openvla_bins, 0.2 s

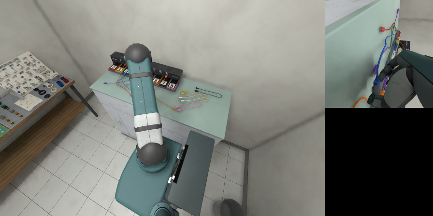R -113 -114 1003, 43 -13 89, -82 -47 33, 4, tips 18 32 107, 18 59 108, 7 43 66. Base. Head -66 55. Camera 784, 0 -57 -82

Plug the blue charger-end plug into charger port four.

128 123 120 128 128 128 0 128 125 130 128 131 130 128 128 127 128 128 128 128 128
